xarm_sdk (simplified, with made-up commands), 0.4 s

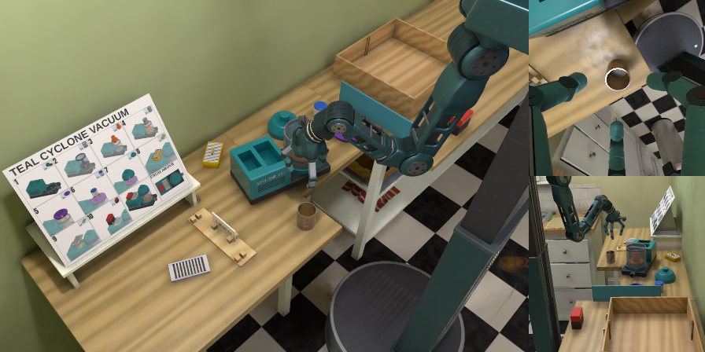R 337 236 1049, -1 0 -100, -92 -40 0, 77, tips 0 -47 152, 41 23 152, -41 23 152. Base. Camera -230 982 2096, 46 -47 -75, -71 -70 0
arm.set_servo_cartesian([336.6, 236.0, 1049.4, 179.8, 0.4, -66.4])
arm.set_gripper_position(443)
arm.move_thumb(0.0, -46.9, 152.0)
arm.move_index(40.5, 23.4, 152.1)
arm.move_middle(-40.6, 23.4, 152.2)
base.move(0.0, 0.0, 0.0)

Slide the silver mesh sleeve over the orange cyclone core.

arm.set_servo_cartesian([312.0, 252.0, 1013.6, 179.8, 0.2, -61.4])
arm.set_gripper_position(446)
arm.move_thumb(0.0, -47.1, 152.0)
arm.move_index(41.0, 23.3, 152.2)
arm.move_middle(-41.0, 23.4, 152.2)
base.move(-0.1, 0.0, 0.0)
